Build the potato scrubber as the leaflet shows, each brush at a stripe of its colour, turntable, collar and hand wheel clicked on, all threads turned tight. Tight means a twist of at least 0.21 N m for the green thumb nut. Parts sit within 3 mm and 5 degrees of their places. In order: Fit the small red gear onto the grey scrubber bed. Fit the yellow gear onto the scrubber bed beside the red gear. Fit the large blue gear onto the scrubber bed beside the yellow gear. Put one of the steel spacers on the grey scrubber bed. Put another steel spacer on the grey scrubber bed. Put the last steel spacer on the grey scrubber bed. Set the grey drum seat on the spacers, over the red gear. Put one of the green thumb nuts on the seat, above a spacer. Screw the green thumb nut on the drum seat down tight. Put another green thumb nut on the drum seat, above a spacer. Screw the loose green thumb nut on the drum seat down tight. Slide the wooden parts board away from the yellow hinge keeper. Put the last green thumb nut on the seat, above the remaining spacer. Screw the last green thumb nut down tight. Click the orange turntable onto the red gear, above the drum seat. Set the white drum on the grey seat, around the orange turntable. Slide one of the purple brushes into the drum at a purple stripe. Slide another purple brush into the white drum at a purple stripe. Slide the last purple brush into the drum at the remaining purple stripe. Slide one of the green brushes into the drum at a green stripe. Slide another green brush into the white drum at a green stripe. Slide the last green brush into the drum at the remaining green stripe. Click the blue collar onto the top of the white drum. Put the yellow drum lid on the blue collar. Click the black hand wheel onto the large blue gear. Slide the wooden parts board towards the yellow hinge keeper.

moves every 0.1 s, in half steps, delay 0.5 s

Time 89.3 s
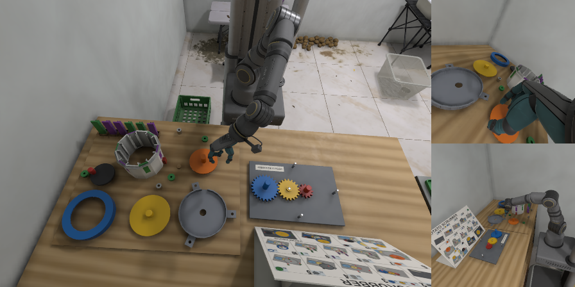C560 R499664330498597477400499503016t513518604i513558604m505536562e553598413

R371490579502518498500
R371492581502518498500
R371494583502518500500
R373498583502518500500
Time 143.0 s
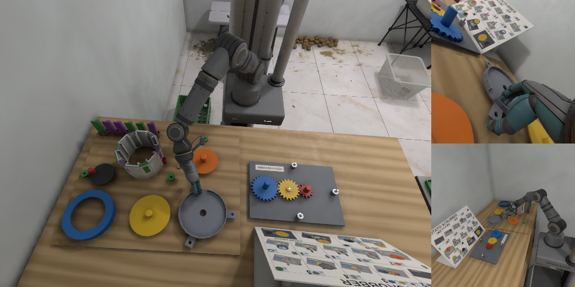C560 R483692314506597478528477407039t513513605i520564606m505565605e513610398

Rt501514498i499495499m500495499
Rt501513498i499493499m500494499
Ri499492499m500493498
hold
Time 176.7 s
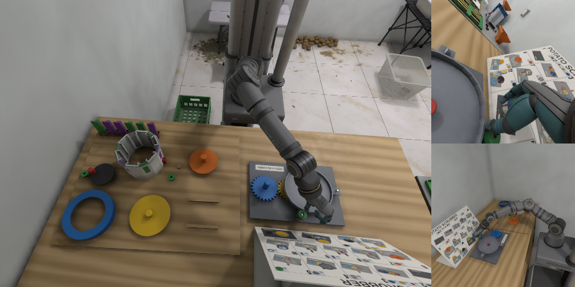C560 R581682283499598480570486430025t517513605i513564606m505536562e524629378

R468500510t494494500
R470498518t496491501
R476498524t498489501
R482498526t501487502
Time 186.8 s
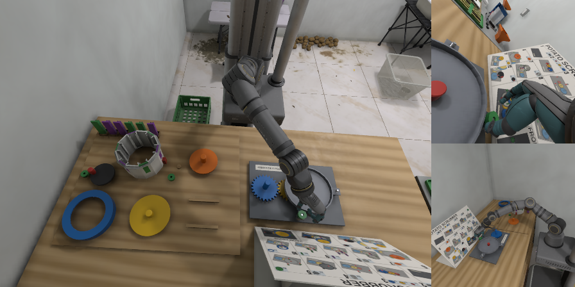C560 R576682286498598479570486429030t516507605i513564606m505536562e520626380

R498516466t497517499
R488518468t496522499
R480518472t494527498
R474518480t491531498
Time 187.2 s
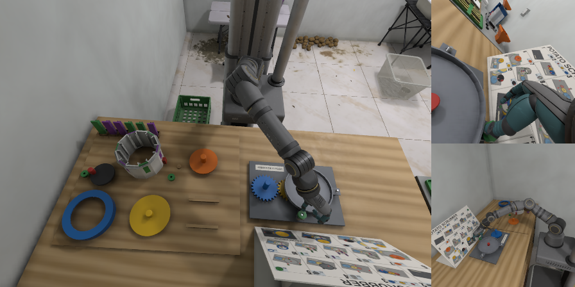C560 R579682285498598480569486429033t514505605i513564606m505536562e523627379

R470516486t489533497
R468516494t488535496
R470516500t485536495
R474514504t484535494
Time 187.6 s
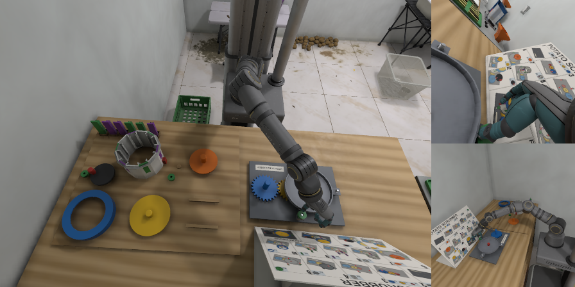C560 R579682282498598481569488429040t522498604i513564606m505536562e526631376

R478512508t482533493
R480506514t481530492
R480500518494496500500t480528492
R486500516494486502500t481526491
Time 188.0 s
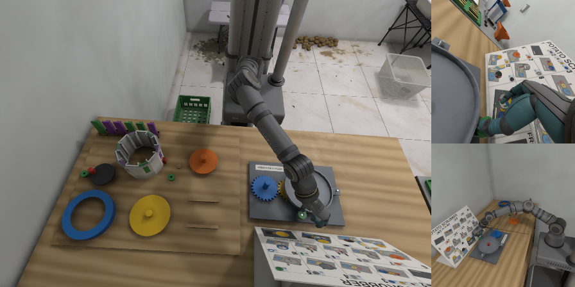C560 R576682283498598482569488428030t526507604i513564606m505536562e524630377

R494500514492474504500t491519493
R496502510492464508500t501495502
R496502506492456508500t508479507
R498500502492452510500t510476508
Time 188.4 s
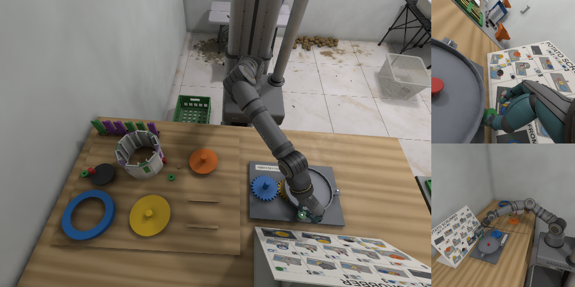C560 R573682285498598481569488429018t515519604i513564606m505536562e521628379

R498500502492450510500
R498500502492450512500t504491502
R498500502492452512500
R498500502492452512500
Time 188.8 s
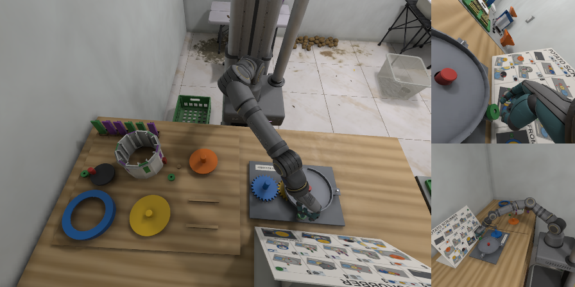C560 R572683287498597477580488441005t505532600i513564606m505536562e515629380

R498500502492450512500
R500500502492450512500
R500500502492450512500
R500500502494454510500
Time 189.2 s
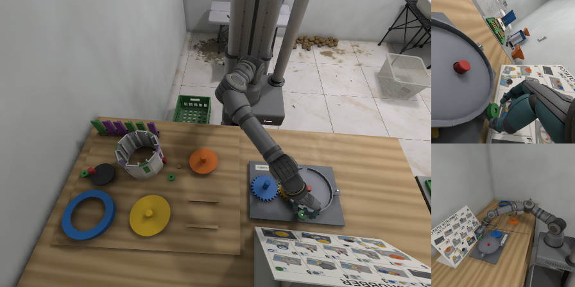C560 R572683287499596472593491464022t512516605i513564606m505536562e514636378

R498500502494458510500
hold
R498500500498484504500
hold
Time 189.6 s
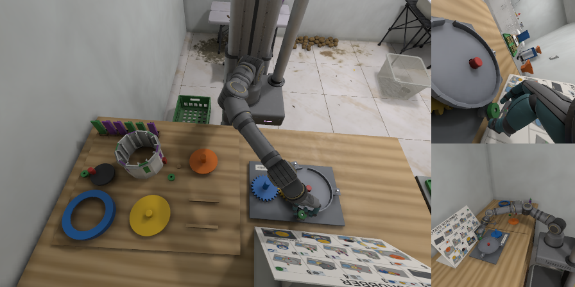C560 R572683287500595468599496489022t513515605i513564606m505536562e517641375

hold
hold
hold
R500506500
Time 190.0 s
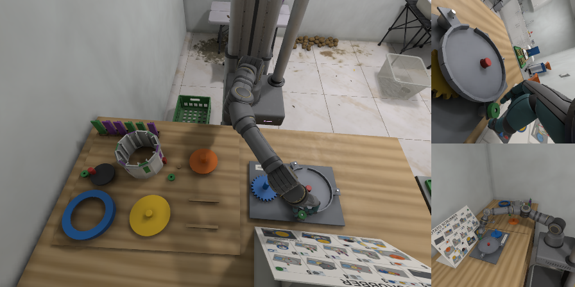C560 R572683287502594466600500507022t513515605i513564606m505536562e521643373

R500514502
R500514502
hold
hold
hold
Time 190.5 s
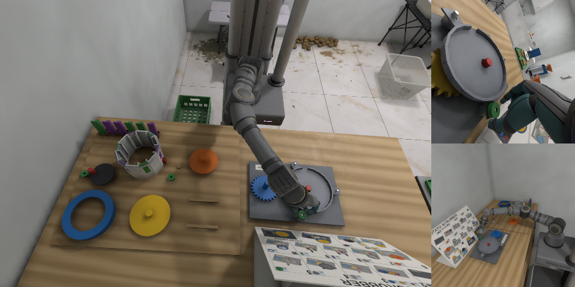C560 R572683287503594466600500508022t513515605i513564606m505536562e522643373

R500500500
hold
Rt500505500i500496500
Rt500507500i500494500
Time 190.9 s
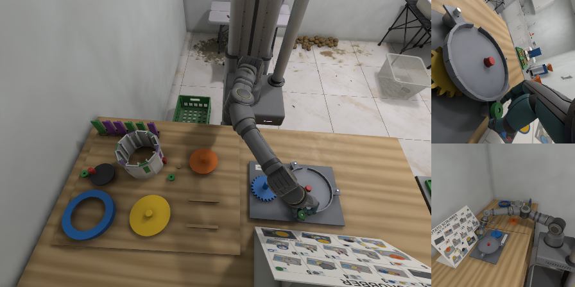C560 R572685287502594466600500508022t513515605i513564606m505536562e521644373

Rt500507500i500494500
Rt500506500i500494500
Rt500501500i500494500
Rt500502499i500497499
Rt502520493i503480493m500501499
Rt504538482i506465482m500500497
R498498500500502500500t507548469i510457469
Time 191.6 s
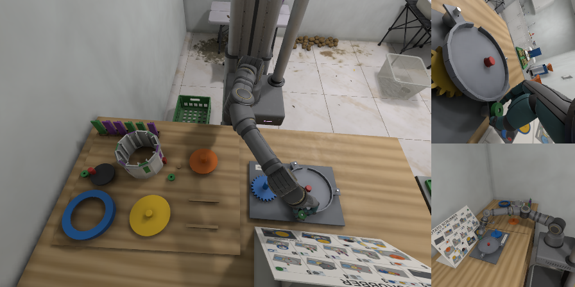C560 R572685287502594466600500508015t513520605i513559606m505536562e522644373

R500498500500514500500t506546471m500500497e484496508
R500498502500530500500t507546470i509457469m500500497
R502496502498542500500t507545471
R502496500498550500500m500500497
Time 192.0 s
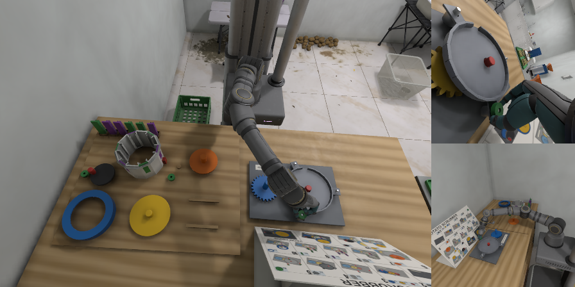C560 R572685287502594466600500508011t513523604i513556605m505537561e522644372

R504498500498552498500
R504498500500552498500
R502498500500552498500m500500498
R504498500500552500500
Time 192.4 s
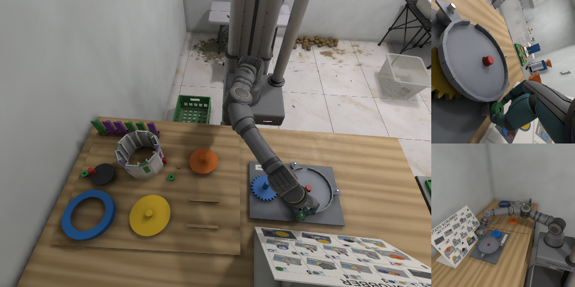C560 R572685287500594466600501500009t512524604i513556605m505536558e520644373

R504498500500554500500e522444518
R504498500500554500500i509457470m500501498
R504498498500554500500
R504498498500552500500
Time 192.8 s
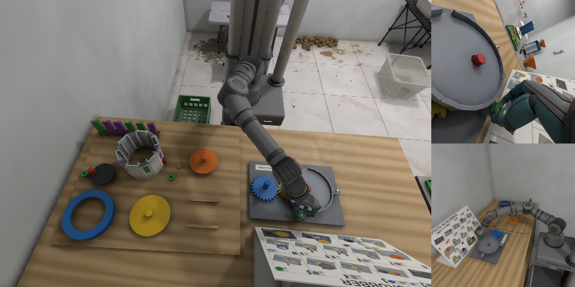C560 R572685287491594467596500473009t512524604i513556605m505536556e516637377

R502498498500552500500
R502498498500552500500
R502496498500554500500
R502496496500554502500
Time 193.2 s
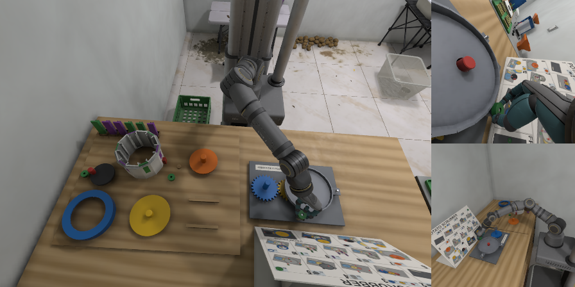C560 R572685287482594471585500448010t511524604i513556605m505537553e518629379

R502496496500554502500t511545470
R502496496498552502500
R500496496498538500500
R500496498
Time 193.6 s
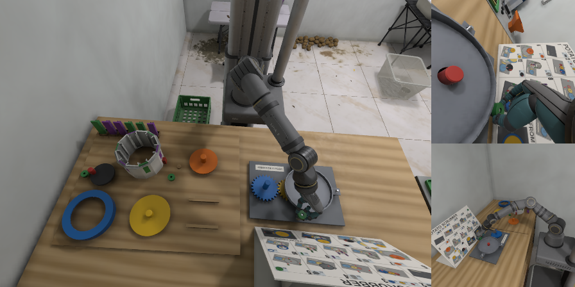C560 R573686287475594478565500424010t510524604i513556604m505538553e529620382

hold
hold
R500496498500502502500
hold
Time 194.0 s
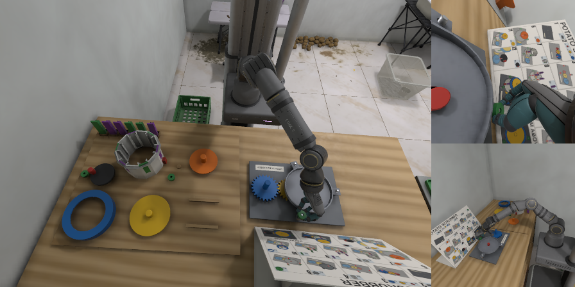C560 R573685287470594485545500411010t510524604i513555604m505538553e536618383

hold
Rt512545469i510458471
Rt509537480i506465481
Rt503514496i502487496
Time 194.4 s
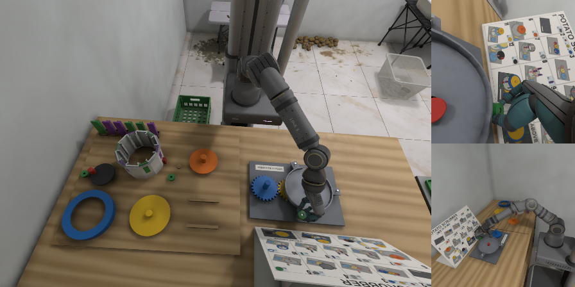C560 R573685287469594486539500408010t510524604i513555604m505538553e539617383

Rt498500500i500501500
Rt498499500
Rt499499499i500502500
Rt500499499i500502500
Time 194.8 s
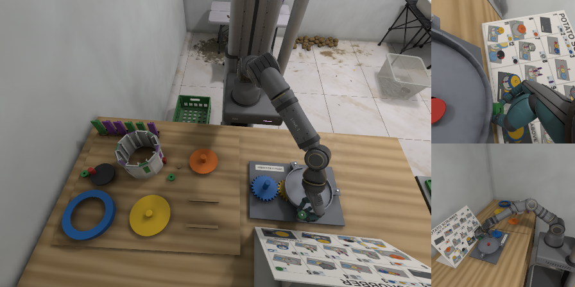C560 R572685287468594486539500408010t512524604i513555604m505538553e539618383

Rt500495499i500506500m500500501
Rt501491500i499509501m500499505
Rt502493500i500507500m500500506
Rt502497500i500502500m500500506
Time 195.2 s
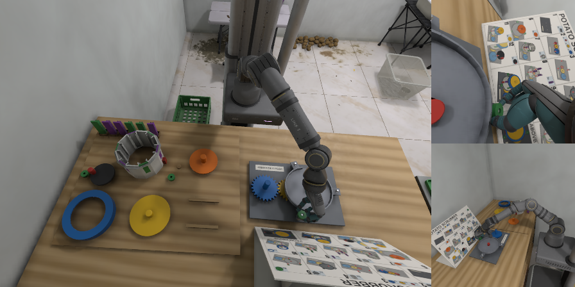C560 R573685287468594486539500408014t511521605i513557605m505538553e539618383

R498500502t502500501i500499500m500500505
hold
Rt502500501m500500503
hold
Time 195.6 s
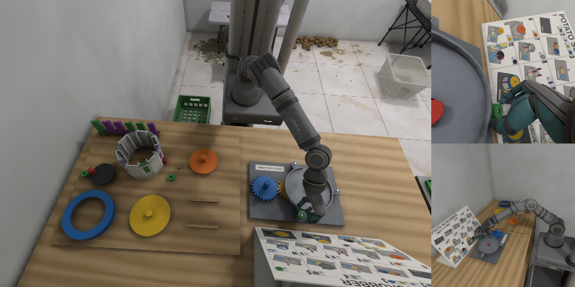C560 R573685287468594486539500408023t511515604i513564605m505537555e539618383

Rt503499500m500500501
hold
hold
R500492498
R500484496t503499500
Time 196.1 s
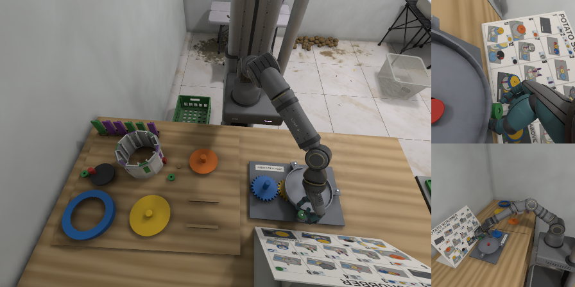C560 R573685287468594486539500408023t511515605i513564605m505537562e539618383

R500482496
R500486496
R510494492t499500500
R522498486
R528500484
R528500484
R526502482
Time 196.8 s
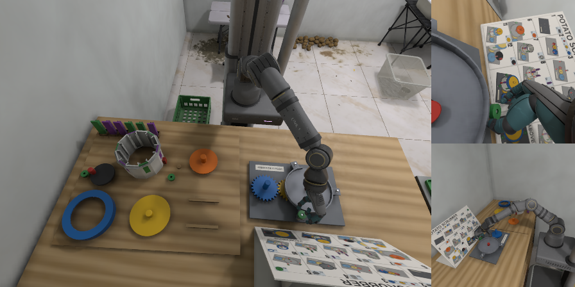C560 R573684287468594487539500408024t514514604i513564605m505537562e539618383

R522506478
R510508474
R496510472
R486512472t501506500
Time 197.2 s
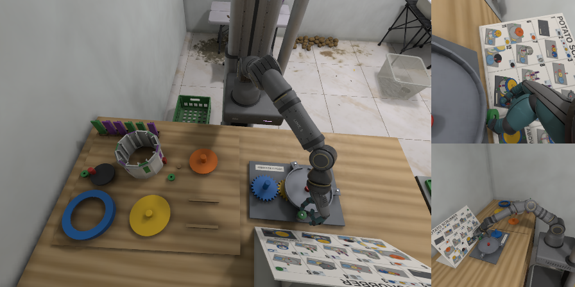C560 R576683285468594487539500408024t513514604i513564605m505537562e541620381

R480514472t501510500
R474516476t499514500
R468520480t498517499
R464522488t495521499
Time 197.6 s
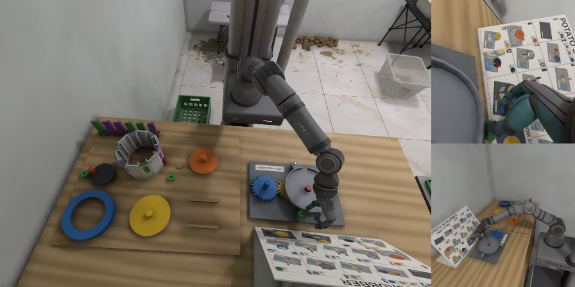C560 R579683282468594487539500408028t512510605i513564605m505537562e544623379

R460524498t493524498
R462524506t490525498
R464524512t489525497e468474516
R468524514t487523497
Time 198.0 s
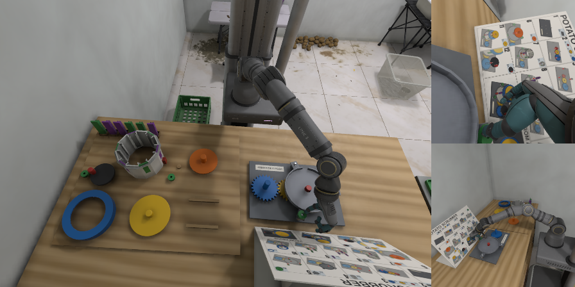C560 R578683280468594488538501408036t517502605i513564605m505537562e544627377

R474522514t486520497
R480516516t484516497
R486508516t482512498
R500504508t485506498
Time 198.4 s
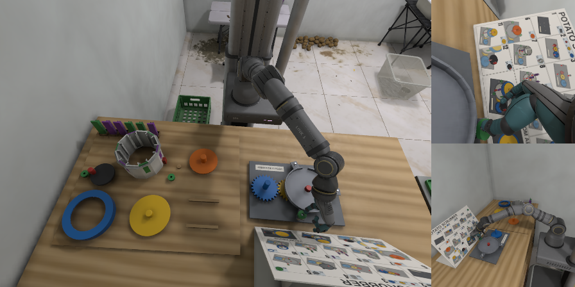C560 R576682281469594489538501408030t522508604i513564605m505537562e543625377

R516494504t493496501
R524494494t500489503
R528496488t507486503
R526500482t508488502
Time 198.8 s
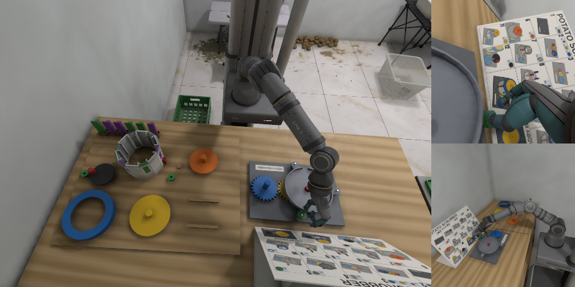C560 R573683284468594488538501408010t513528602i513564605m505537562e539621381

R524504480
R512508476t504495501
R498512472
R488512472t506501500
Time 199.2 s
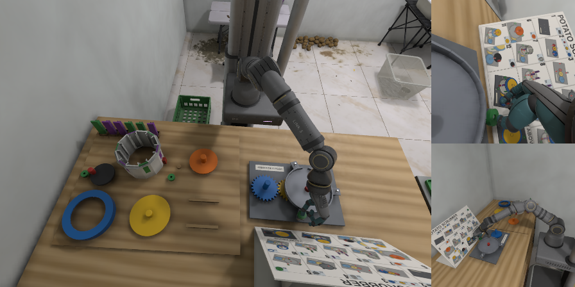C560 R575683285468594487539500408011t504527602i513564605m505537562e540620381

R480514474t506505500
R474518478t505508500
R472520484t504510500
R468522494t503511500
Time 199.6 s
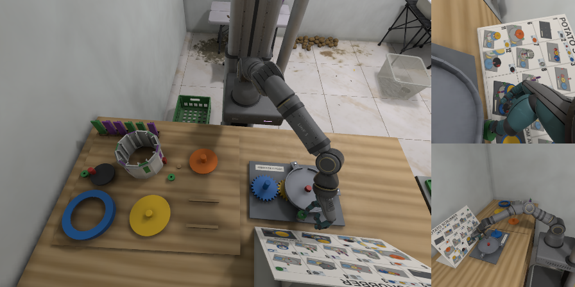C560 R579683282468594487539500408025t509513604i513564605m505537562e543624379

R466522502t502511500
R466524510t500512499
R470524516t497510499
R476524520t495507500
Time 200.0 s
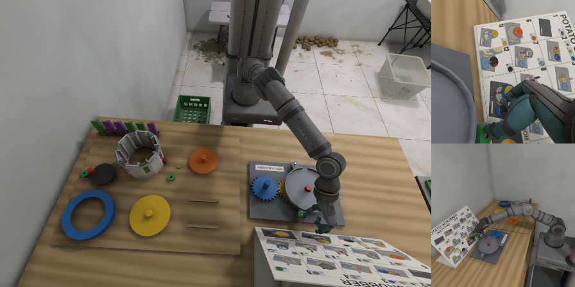C560 R578683279468594487539500408031t513507604i513564605m505537562e544627377

R480520522t493504501
R484512526t492499502
R486504530498498500500t492494502
R488502526500488500500t491488503
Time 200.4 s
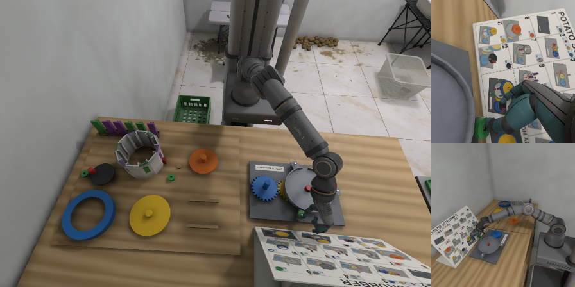C560 R575682280468594487539501408021t519516604i513564605m505537562e541625378

R494496522500474500500t495485502
R494498516500462500500t497481503
R494500508500454500500t501487501
R496498504500450500500t503497500
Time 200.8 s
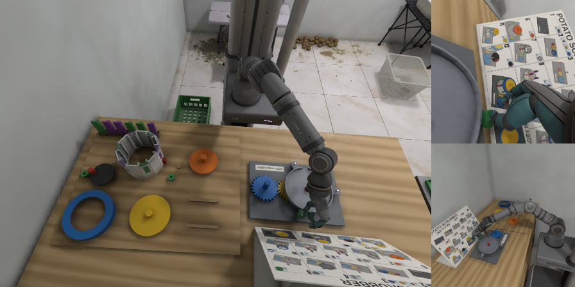C560 R574683284469594487539500408009t517528602i513564605m505537562e540621380

R498500502500450500500
R496500502500450500500t503503500e436532489
R496498502500450498500
R496498502500450498500t501501500
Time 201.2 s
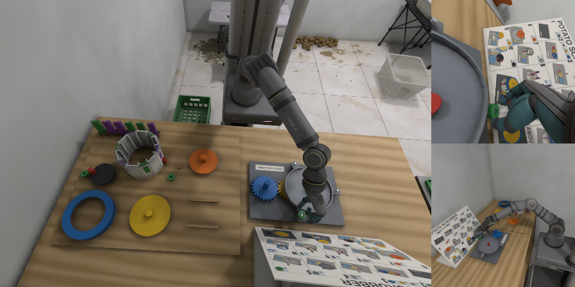C560 R573683287470594484547500412021t509517605i513564605m505537562e536617383

R496498500500448498500
R496498500500448500500
R496498500498448498500
R496498502498450498500
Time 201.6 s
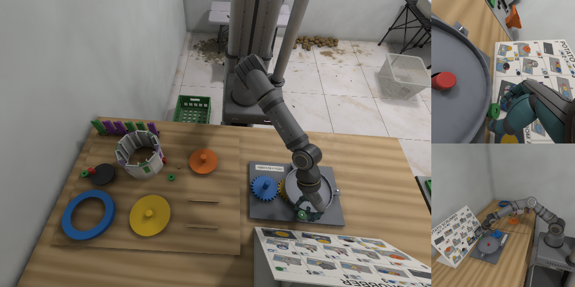C560 R573683287475594476571501429024t512514605i513564605m505537562e526621382

R494500502498450498500
R496500502500450500500
R496500500500450500500
R496500500500452500500
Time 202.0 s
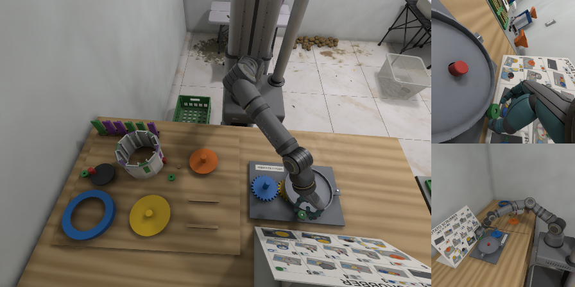C560 R573683287482594471585500448024t513514605i513564605m505537562e520627380

R496500500500456500500
R498500500500470500500
R498500500500482500500
R500500502
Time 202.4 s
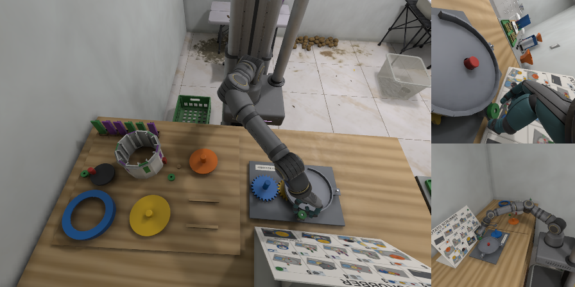C560 R572683287492594467597500475024t513514605i513564605m505537562e516637377

hold
hold
hold
R500508500500502500500
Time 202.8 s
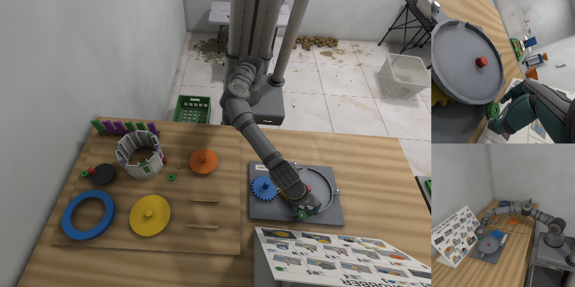C560 R572683287499594466600500497024t513514605i513564605m505537562e518641374

R500514500500502502500
R500514500
hold
hold
R498500500
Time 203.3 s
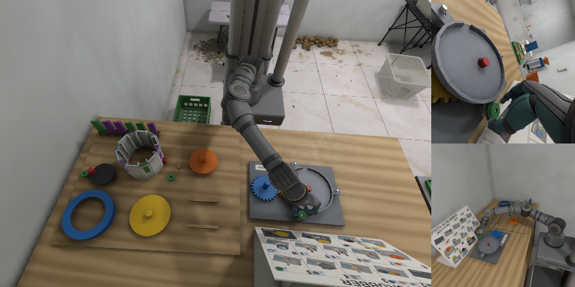C560 R572683287500594466600500499024t513514605i513564605m505537562e519642374

hold
hold
Rt500505500i500495500
hold
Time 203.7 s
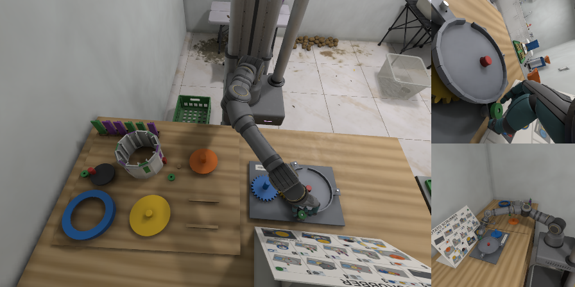C560 R572685287499594466600500498024t513514605i513564605m505537562e518642374

Rt500505500i500495500
Rt500505500i500495500
Rt500505500i500495500
Rt500505500i500497500
Rt500509498i501491498
Rt503528489i504472489m500500498
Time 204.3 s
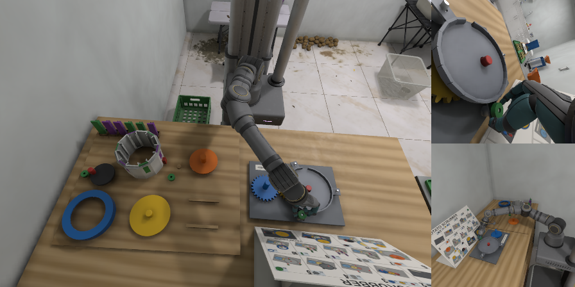C560 R572685287499594466600500498018t513518605i513560605m505537562e518642374

Rt506542475i508459474m500500497
Rt508545471i509457469
R500498500500508500500t508545470i508456468m500500497
R500498500500522500500m500500497
R502498500500536500500t508544471i509456469
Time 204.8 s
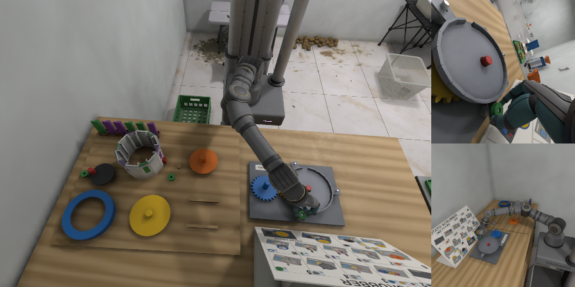C560 R572685287499594466600500498013t513522605i513557606m505537562e518642374

R504498500500544500500m500500497
R504498500500548500500
R504498500500548500500e500456518
R504498498500550500500m500500498
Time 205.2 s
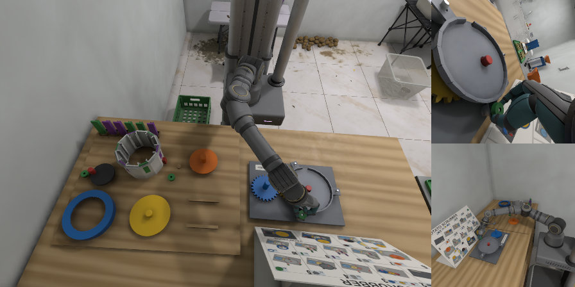C560 R572685287499594466600500497009t512525604i513557605m505537559e518642374

R504498498500550500500
R504498498500550500500
R504498498500550500500t510543471m500501498
R504498498498550500500
